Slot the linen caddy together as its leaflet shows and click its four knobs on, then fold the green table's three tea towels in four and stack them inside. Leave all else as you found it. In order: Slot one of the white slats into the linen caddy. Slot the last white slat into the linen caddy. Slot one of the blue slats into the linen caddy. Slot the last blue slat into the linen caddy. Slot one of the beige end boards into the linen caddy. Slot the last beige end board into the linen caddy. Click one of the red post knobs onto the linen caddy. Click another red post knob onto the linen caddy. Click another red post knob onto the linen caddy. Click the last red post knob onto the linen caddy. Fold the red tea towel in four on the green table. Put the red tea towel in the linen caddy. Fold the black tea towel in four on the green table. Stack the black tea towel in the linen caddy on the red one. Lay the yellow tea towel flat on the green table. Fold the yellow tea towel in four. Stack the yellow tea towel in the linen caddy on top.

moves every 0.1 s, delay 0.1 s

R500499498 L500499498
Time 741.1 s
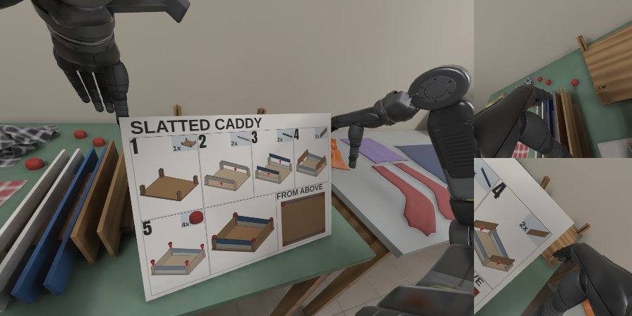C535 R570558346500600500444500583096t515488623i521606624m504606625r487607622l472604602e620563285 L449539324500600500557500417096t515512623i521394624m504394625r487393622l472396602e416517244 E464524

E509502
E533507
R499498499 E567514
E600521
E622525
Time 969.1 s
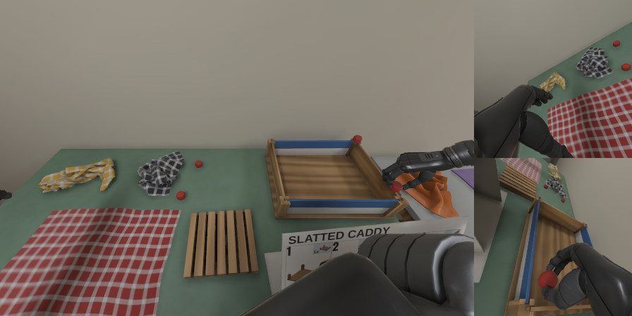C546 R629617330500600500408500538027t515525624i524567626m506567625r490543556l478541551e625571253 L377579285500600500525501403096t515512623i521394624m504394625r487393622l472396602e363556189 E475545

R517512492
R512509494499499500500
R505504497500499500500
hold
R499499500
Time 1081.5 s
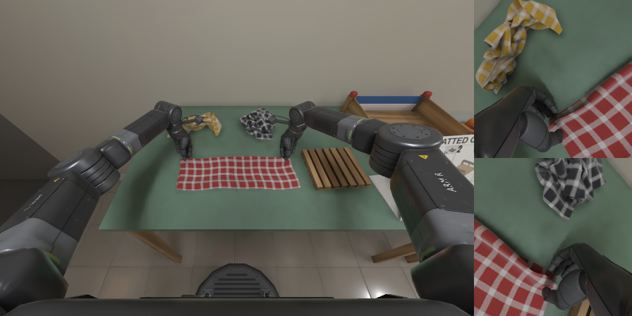C551 R551648371499586450501550586030t514525624i521569625m504570625r487570622l472572609e582568306 L442647372499586450499450414030t514475624i521431625m504430625r488430621l472428609e412583303 E500550

R500493506502500500500t501497500i500503500m500503500r500503500l500503500 L500492506502500500500t501503500i500497500m500497500r500497500l500497500
R500490506t501497500i500503500m500503500r500503500l500503500 L501490507t501503500i500497500m500497500r500497500l500497500
R500489505502500500500i500503500m500503500r500503500l500503500 L500489506502500500500i500497500m500497500r500497500l500497500
R500487503504500500500t500497500i500503500m500502500r500502500l500503500 L500488503504500500500t500503500i500497500m500498500r500497500l500497500e495493501
R500486500505500499500t500497500i500503500m500503500r500503500l500503500 L499486500506500500500t500503500i500497500m500497500r500497500l500497500
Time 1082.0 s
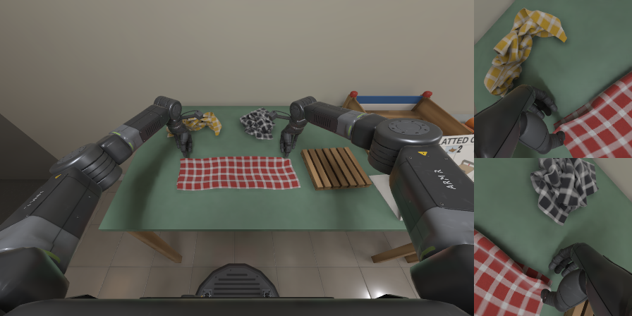C551 R551644374499587452501548587037t515521624i521573625m504573625r487574622l472576610e581566307 L442644376499587452499452413038t515479624i521427625m504427625r488426622l472425609e414580304 E500550

R500485498506500499500 L500485498506500500500m500498500r500498500
R500485498507500500500t500498500i500502500m500502500r500502500l500502500 L500486497506500500500t500502500i500498500m500498500r500498500l501498500
R500486498507500501500 L500486497506500500500
R500486498506500501500t500498500i500502500m500502500r500502500l500502500 L500485498506500500500t500502500i500498500m500498500r500498500l500498500
R500486498506500500500 L500485498506500500500
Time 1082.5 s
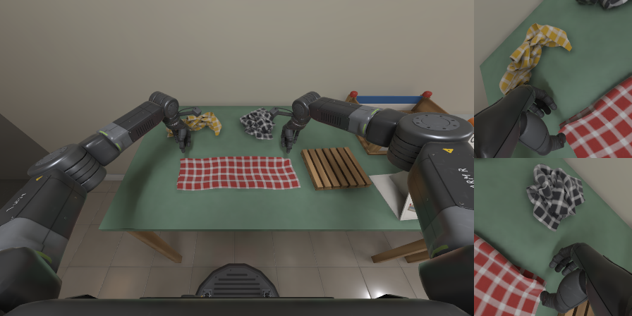C551 R551638375500592461501539592044t515517624i521577625m504577625r487577622l472579610e589561304 L442638377499592461499461408044t515483624i521423625m504423625r487423622l472421609e406579302 E500550

R500486498506500500500t500498500m500502500r500502500l500502500 L500486498506500500500t500502500m500498500r500498500l500498500
R500486498505500500500e507489497 L500487498505500500500r500499500l500499500
R500488497504500500500t500498500i500501500 L500488498505500500500t500502500i500499500r500499500l500499500
R500490498503500500500t500499500 L500490498504500500500
R500493498503500500500 L500493498503500499500
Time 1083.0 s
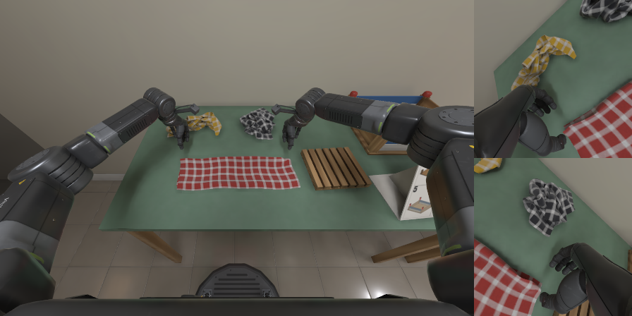C551 R551631375500596471501529596049t515515624i521578625m504579625r487579622l472582610e594555302 L442630377499596471499471404049t515485624i521422625m504421625r487421622l472419609e400577299 E500550

L500496499
L500498499500500500500
hold
R500499499
hold
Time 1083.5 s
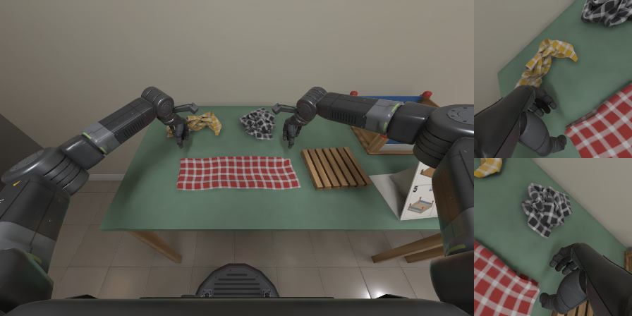C551 R551629375500597474501526597049t515515624i521579625m504579625r487579622l472582610e595555301 L442629376500596474499474404050t515486624i521421625m504421625r487420622l472418609e399577298 E500550

R497498498500498501500
R494498497501494501500
R490499496502490501500
R487499495502488501500t500501500l500499500
R484499494502486502500i500499500m500499500
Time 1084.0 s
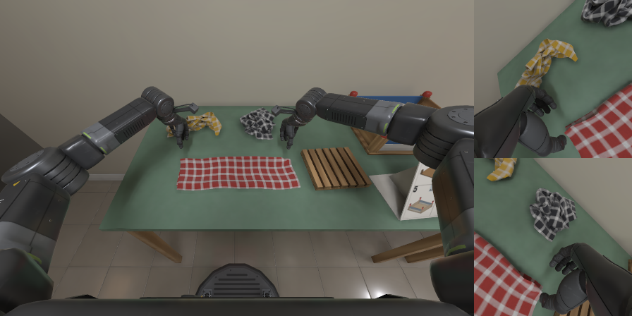C551 R548629375501597475491525596049t515515624i521579625m504579625r487579622l472582610e595555301 L442629376500596474499474404050t515486624i521421625m504421625r487420622l472418609e399577298 E500550

R482499493502484502500i500500501m500501500r500499500
R482500493503483502500i500499500m500499500
R481499492503483502500i500500501m500501500
R481499492503483502500t500505500i500498500m500499500
R481499492502483502500t500501500i500499500m500499500l501499500
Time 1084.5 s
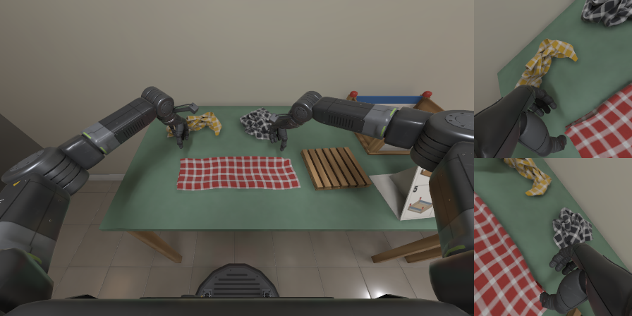C551 R540629372505598480465520591048t515515624i521578625m504579625r487579622l472581610e596557301 L442629376500596474499474404050t515486624i521421625m504421625r487420621l472418609e399577298 E500550

R481500491502483503500t500504500i500497499e497503502
R480500491503483503500t500499500i500499500m500498500r500499500
R480500491503483502500m500499500
R480499491503483502500m500499500l500499500
R481500490502484502500
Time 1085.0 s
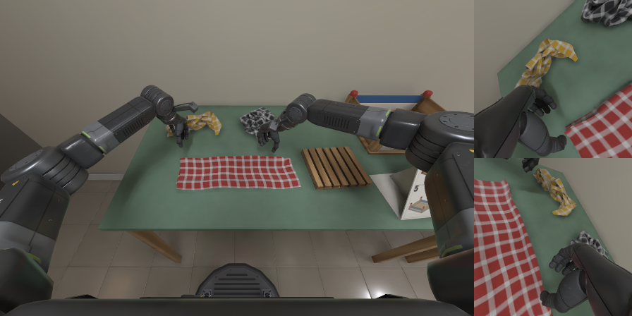C551 R528629368506599487435514575044t515517624i521576626m504577625r487578622l473580610e594558302 L442628376500596474499474404050t515486624i521421625m504421625r487420622l472418609e399577299 E500550

R480500490502484502500r500499500
R480500490502483502500m500499500
R480501490503483502500i500499500m500501500l500499500
R480501490503483503500t500501500m500499500
R480501489502483503500t501500500m500501500r500499500e491505503
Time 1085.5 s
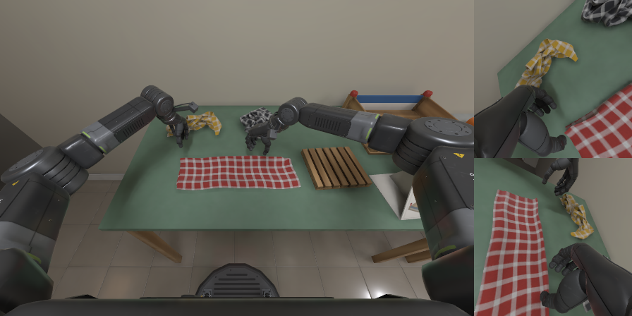C551 R518630364506600494415508552044t515517624i521576626m504577625r487577622l473579610e591562303 L442628376500596474499474404050t515486624i521421625m504421625r487420621l472418609e399577299 E500550

R480501489502484502500t500505500i500497500m500499500e489505504
R479501490503484502500t500501500i500499500m500499500
R478506488502483503500
R477508488501483503500i500501500
R477518486501484503500i500501500
